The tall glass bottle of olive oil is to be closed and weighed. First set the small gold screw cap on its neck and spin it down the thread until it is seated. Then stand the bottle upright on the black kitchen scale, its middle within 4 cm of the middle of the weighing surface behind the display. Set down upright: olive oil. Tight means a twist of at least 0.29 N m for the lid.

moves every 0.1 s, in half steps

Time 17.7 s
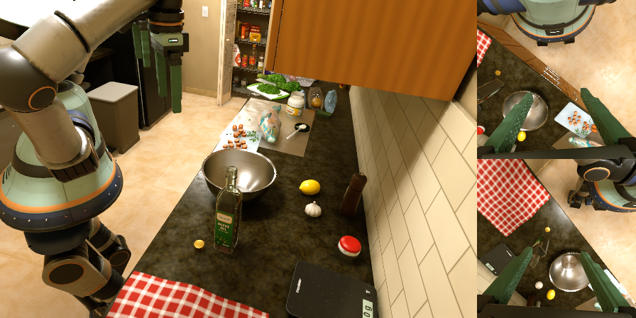C534 R464566399500600500450500587080e422540351 L430567469500600500451499587080e386540514

hold
R502512498
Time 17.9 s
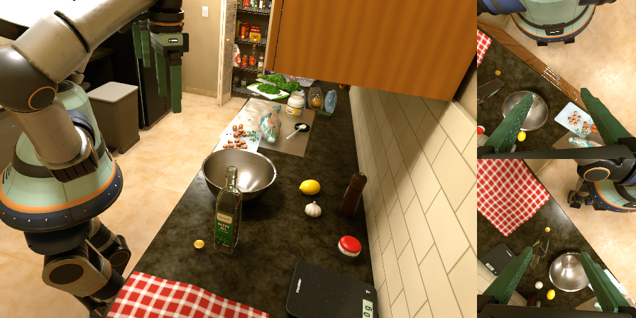C534 R464566399500600500450500587080e422540351 L430567469500600500451499587080e386540514

R504530499500500498500e516522476
R507552497503502496500e521534461
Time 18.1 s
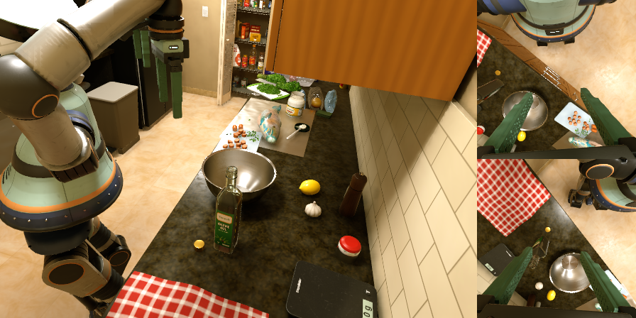C534 R465570399501600500450500587080e424542349 L430567469500600500451500587080e386540514

R511574494503502494500
R513590494503502492500
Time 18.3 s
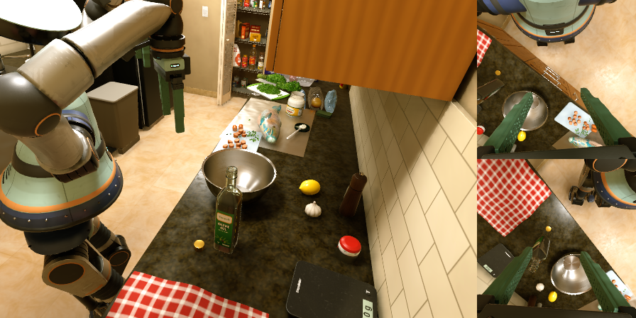C534 R466579398504600502451500587080e425546344 L430567469500600500451499587080e386540514

R513596496503502492500
R513596494503502492500
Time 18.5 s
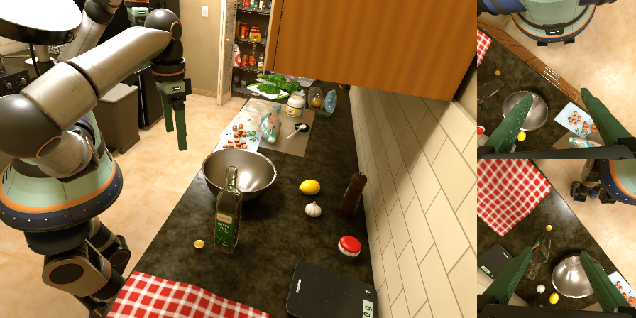C534 R467587397506600502452501588080e427552339 L430567469500600500451499587080e386540514

R513596494505502493500e513554460
R513596494505502495500e514556464
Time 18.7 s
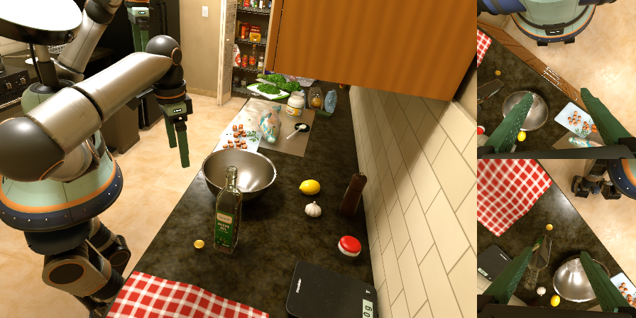C534 R469598397509600504453500588080e429558334 L430567469500600500451499587080e386540514

R513596494503502494500e518562466
R515596494503502492500e519568469
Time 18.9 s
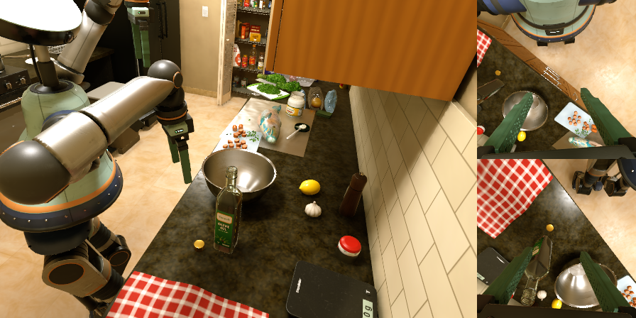C534 R471612396511599506453500588080e431565331 L430567469500600500451500587080e386540514

R515596494503502492500e517568470
R513598494503502492500e508562475
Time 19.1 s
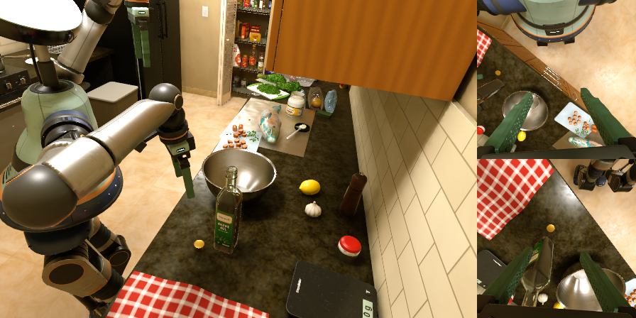C534 R472623395514599507454500589080e433572327 L430567469500600500451499587080e386540514

R511596494503502492500e493542481
R511594494503502492500e486518489
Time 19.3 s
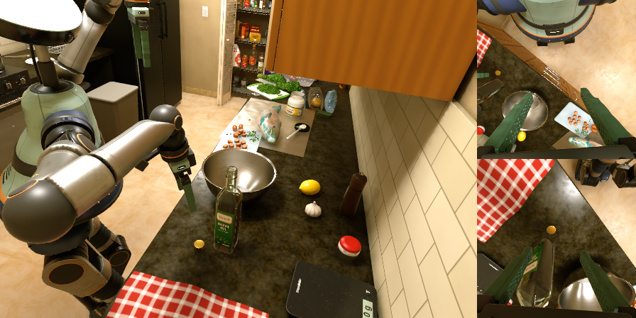C534 R474633394517598509455500589080e433577325 L430567469500600500451499587080e386540514

R511594494503502492500e485500495
R513594494503504492500
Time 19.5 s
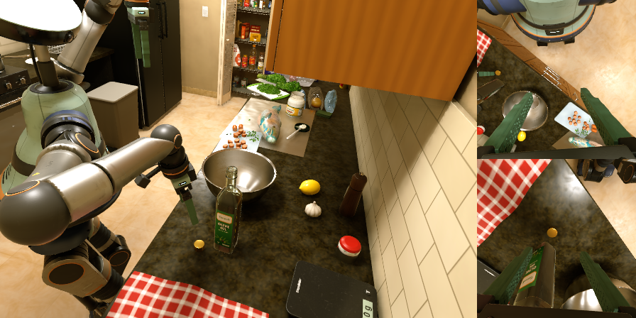C534 R475641394519598509455500589080e431578324 L430567469500600500451499587080e386540514

R513588494503504494500
R509568493503502494500
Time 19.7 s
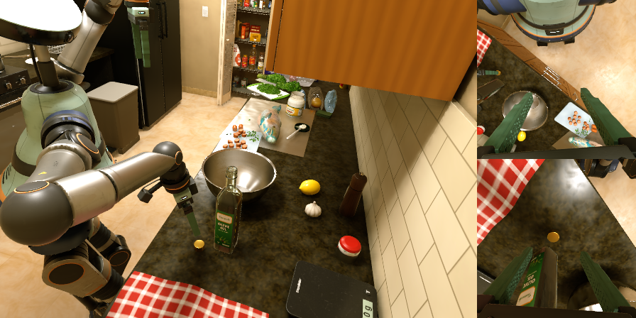C534 R476653393522597511457500590080e432578325 L430567469500600500451499587080e386540514

R505548497
R502526498
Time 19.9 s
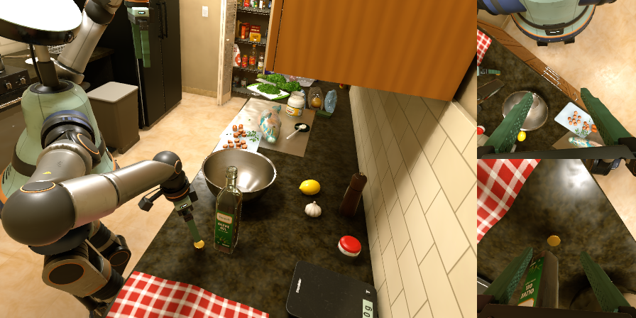C534 R477658393523597511457500590080e432578325 L430567469500600500451499587080e386540514

R502510498
hold
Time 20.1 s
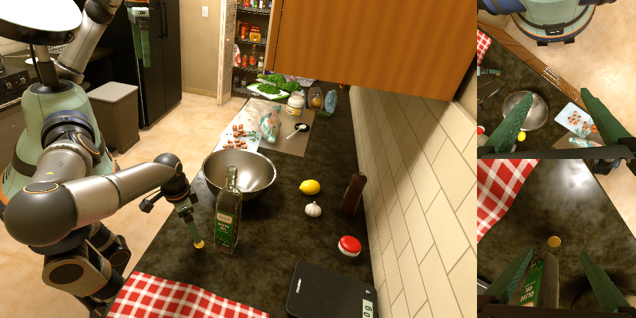C534 R477658393523597511457500590080e433579325 L430567469500600500451499587080e386540514

hold
R500502500500500500494
R502512500
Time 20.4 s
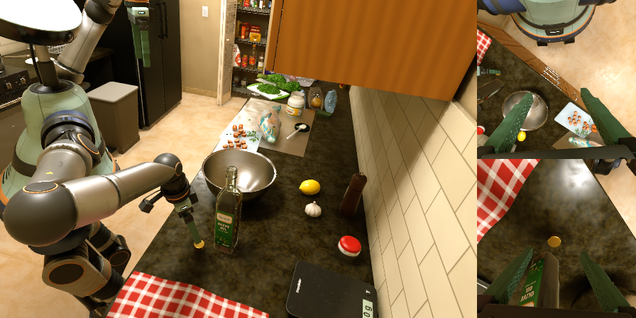C534 R477658392523597511457500590079e433578325 L430567469500600500451499587080e386540514

R506526501500500500484
R512540502
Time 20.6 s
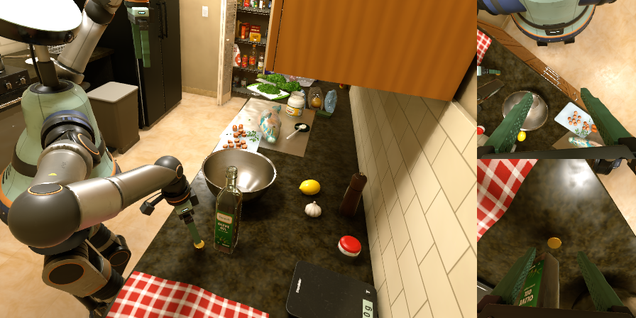C534 R477660393523597511457500590070e434580325 L430567469500600500451499587080e386540514

R516552503500500500486
R517558505
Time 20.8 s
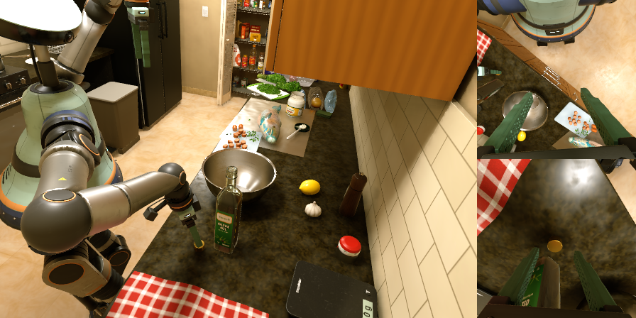C534 R479667393523597511457500590054e438583326 L430567469500600500451499587080e386540514

R515554505500500498492
R512542502
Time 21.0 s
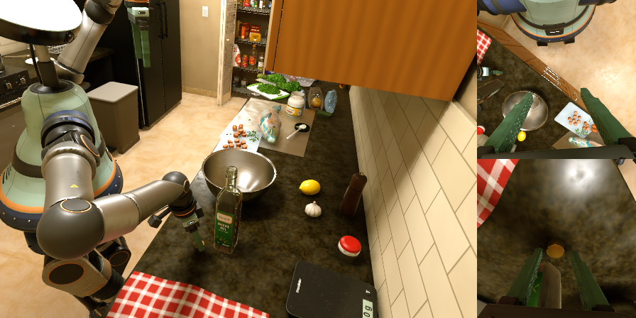C534 R481673393523597511457500590046e441588326 L430567469500600500451499587080e386540514

R508528501
R504516501
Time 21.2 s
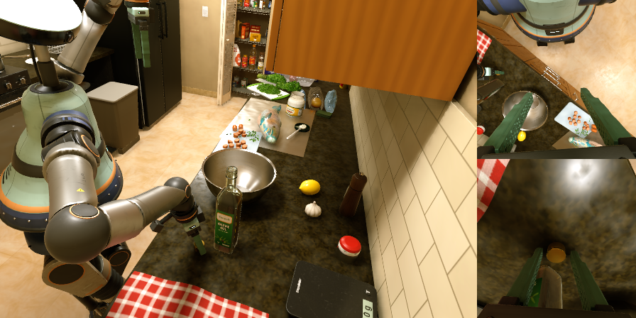C534 R482676394524597511457500590046e442590326 L430567469500600500451499587080e386540514

hold
hold
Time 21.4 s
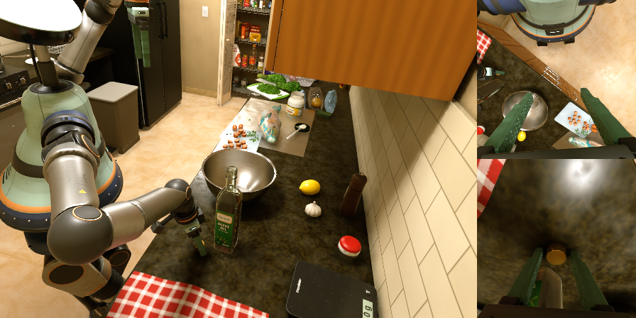C534 R482677394524597511457500590046e443591327 L430567469500600500451499587080e386540514

R500498500500500500460
R500498500500500500460
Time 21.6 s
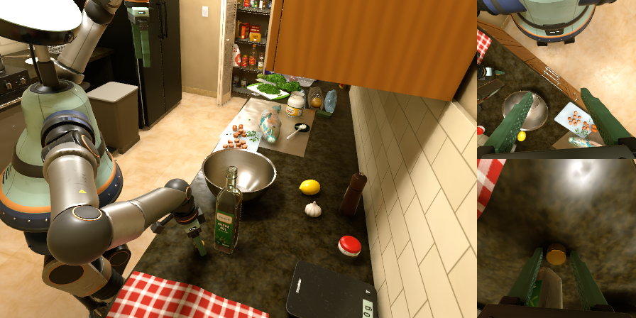C534 R482677394524597511457500590041e443591326 L430567469500600500451499587080e386540514

R500500500500500500460
hold
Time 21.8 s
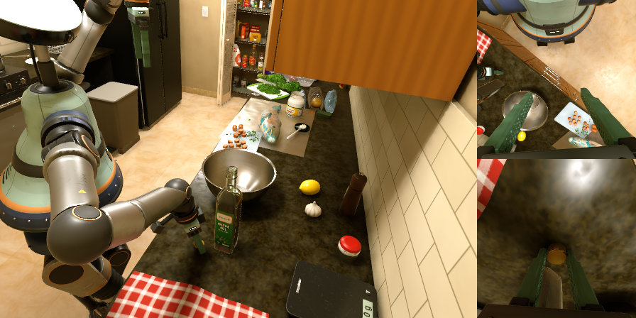C534 R482677394524596511457500590032e443591326 L430567469500600500451499587080e386540514

hold
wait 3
R493498491
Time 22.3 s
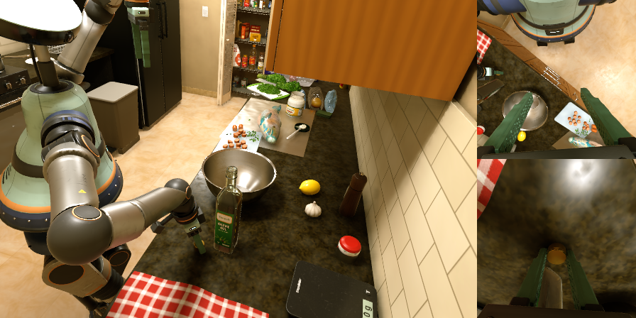C534 R482677394524596511457500590032e443591326 L430567469500600500451499587080e386540514

R485496479
R479496470
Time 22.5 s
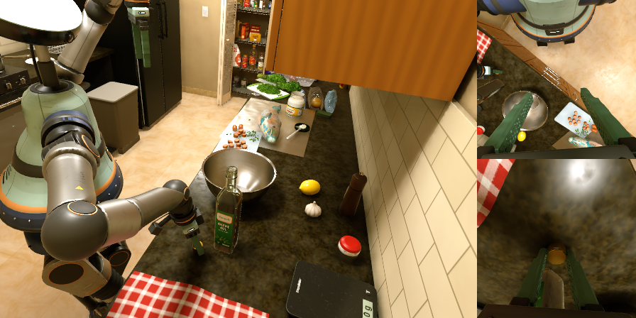C534 R481676391524596511457500590032e441587326 L430567469500600500451499587080e386540514

R475498465
R477502466
